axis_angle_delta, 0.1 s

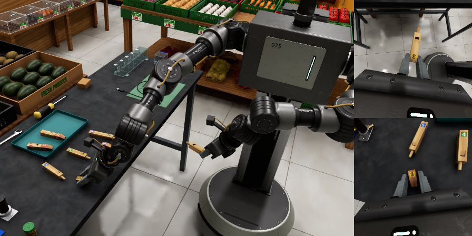R 716 -537 17, 26 -63 -73, -92 -38 0, 28. L 500 -176 116, -18 -54 -82, -95 31 0, 17. Camera 1297 1 843, -76 -28 -59, -39 92 7

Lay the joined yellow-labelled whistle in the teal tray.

right position: 0.0 0.0 0.0; gripper: 0.0
left position: 0.0 0.0 0.0; gripper: 0.0
